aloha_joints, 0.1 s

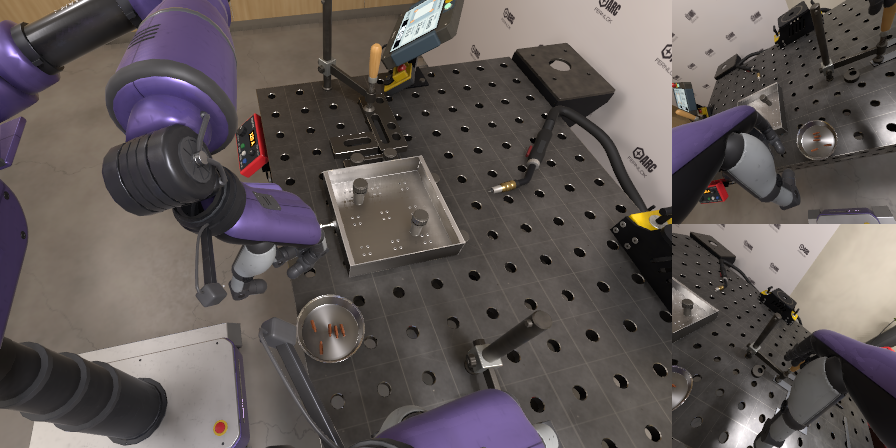R joints 90 50 -61 117 65 -98 59, 739 -313 290, 0 0 -100, 100 0 0, 168, tips 26 -19 216, 37 182 218, 7 183 219, -22 184 213, -49 181 180. L joints 110 16 -89 115 84 -99 117, 574 -2 202, -21 -8 -97, -92 -33 23, 23, tips 29 -48 195, 29 -117 198, 11 -76 130, -17 -70 116, -37 -68 104. Torso joints 415. Camera 606 -301 826, 14 53 -83, 97 -23 2
[1.916, 0.282, -1.557, 2.010, 1.469, -1.737, 2.049, 0.14, 0.029, -0.048, 0.195, 0.029, -0.117, 0.198, 0.011, -0.076, 0.130, -0.017, -0.070, 0.116, -0.037, -0.068, 0.104, 1.575, 0.868, -1.061, 2.041, 1.140, -1.703, 1.027, 1.00, 0.026, -0.019, 0.216, 0.037, 0.182, 0.218, 0.007, 0.183, 0.219, -0.022, 0.184, 0.213, -0.049, 0.181, 0.180, 0.415]

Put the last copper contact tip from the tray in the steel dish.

done
